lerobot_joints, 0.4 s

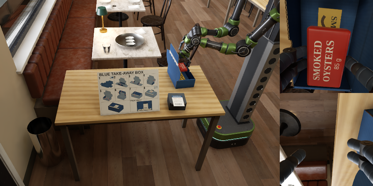R joints -9 -2 102 -43 -89 -77, 522 -235 138, 34 0 -94, 1 100 0, 66, tips 0 -42 146, 12 41 146, -12 41 147. L joints -27 18 79 -19 -60 -149, 593 -6 129, 0 0 -100, 100 -1 0, 53, tips 0 35 145, 12 -35 146, -12 -35 147. Torso joints 759. Base. Camera 1270 1470 1173, -17 -74 -65, -98 20 3
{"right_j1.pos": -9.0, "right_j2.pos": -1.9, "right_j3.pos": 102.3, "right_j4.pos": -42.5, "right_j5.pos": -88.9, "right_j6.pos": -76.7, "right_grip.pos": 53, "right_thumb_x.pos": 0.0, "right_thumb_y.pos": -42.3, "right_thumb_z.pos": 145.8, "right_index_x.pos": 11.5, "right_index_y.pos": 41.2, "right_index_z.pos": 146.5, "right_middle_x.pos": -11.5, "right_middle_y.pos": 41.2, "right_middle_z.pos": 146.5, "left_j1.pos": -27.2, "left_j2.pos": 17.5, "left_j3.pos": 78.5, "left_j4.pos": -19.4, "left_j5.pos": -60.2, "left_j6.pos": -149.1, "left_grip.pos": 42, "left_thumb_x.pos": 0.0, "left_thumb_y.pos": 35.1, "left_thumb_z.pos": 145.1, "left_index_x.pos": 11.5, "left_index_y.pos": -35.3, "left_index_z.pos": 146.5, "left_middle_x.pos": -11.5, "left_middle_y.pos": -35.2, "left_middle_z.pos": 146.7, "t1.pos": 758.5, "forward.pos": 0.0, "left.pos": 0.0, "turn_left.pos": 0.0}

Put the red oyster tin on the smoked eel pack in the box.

{"right_j1.pos": -9.0, "right_j2.pos": -2.0, "right_j3.pos": 102.4, "right_j4.pos": -42.5, "right_j5.pos": -88.9, "right_j6.pos": -76.7, "right_grip.pos": 53, "right_thumb_x.pos": 0.0, "right_thumb_y.pos": -42.6, "right_thumb_z.pos": 145.8, "right_index_x.pos": 11.5, "right_index_y.pos": 41.0, "right_index_z.pos": 146.5, "right_middle_x.pos": -11.5, "right_middle_y.pos": 41.1, "right_middle_z.pos": 146.5, "left_j1.pos": -27.1, "left_j2.pos": 18.1, "left_j3.pos": 71.3, "left_j4.pos": -20.8, "left_j5.pos": -54.0, "left_j6.pos": -146.6, "left_grip.pos": 30, "left_thumb_x.pos": 0.0, "left_thumb_y.pos": 24.8, "left_thumb_z.pos": 143.3, "left_index_x.pos": 11.5, "left_index_y.pos": -26.9, "left_index_z.pos": 145.5, "left_middle_x.pos": -11.5, "left_middle_y.pos": -26.8, "left_middle_z.pos": 145.7, "t1.pos": 758.5, "forward.pos": 0.0, "left.pos": 0.2, "turn_left.pos": 0.0}
